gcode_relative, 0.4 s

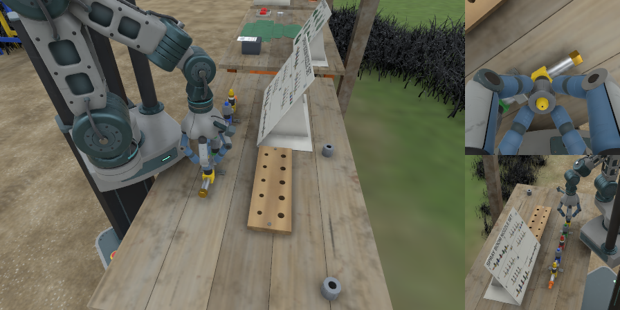R 285 170 104, 0 0 -100, -58 -81 0, 39, tips 0 -29 158, 29 0 157, 0 29 158, -29 0 157. Base. Camera 776 -108 588, -61 46 -65, 61 79 -2

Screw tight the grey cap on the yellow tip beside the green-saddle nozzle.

G91 G1 X0.0 Y0.0 Z0.0 A0.0 B0.0 C0.0 S16.7
M100 (thumb) 0.0 4.2 -0.5
M100 (index) -7.2 0.0 0.1
M100 (middle) 0.0 -4.6 -0.8
M100 (ring) 3.6 0.0 -0.6
